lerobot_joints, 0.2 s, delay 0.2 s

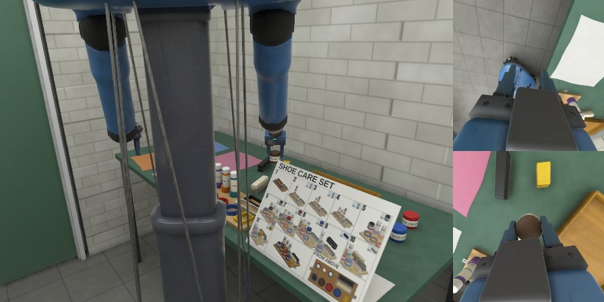R joints 9 30 55 0 -67 0, 668 -308 127, 31 -5 -95, -16 -99 0, 49. L joints 15 24 76 0 -100 23, 564 346 182, 0 0 -100, 62 -78 0, 51. Torso joints 836. Base. Camera -823 -110 680, 94 2 -33, 1 -100 -3
{"right_j1.pos": 8.8, "right_j2.pos": 29.7, "right_j3.pos": 55.4, "right_j4.pos": -0.3, "right_j5.pos": -66.7, "right_j6.pos": 0.2, "right_grip.pos": 52, "left_j1.pos": 15.2, "left_j2.pos": 24.1, "left_j3.pos": 76.3, "left_j4.pos": 0.1, "left_j5.pos": -100.3, "left_j6.pos": 23.1, "left_grip.pos": 54, "t1.pos": 836.5, "forward.pos": 0.0, "left.pos": 0.0, "turn_left.pos": 0.0}

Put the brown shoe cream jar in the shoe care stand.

{"right_j1.pos": 2.2, "right_j2.pos": 20.8, "right_j3.pos": 76.7, "right_j4.pos": -0.1, "right_j5.pos": -79.4, "right_j6.pos": -0.2, "right_grip.pos": 42, "left_j1.pos": 15.2, "left_j2.pos": 24.1, "left_j3.pos": 76.4, "left_j4.pos": 0.1, "left_j5.pos": -100.4, "left_j6.pos": 23.1, "left_grip.pos": 54, "t1.pos": 836.5, "forward.pos": -0.1, "left.pos": -0.1, "turn_left.pos": 0.0}
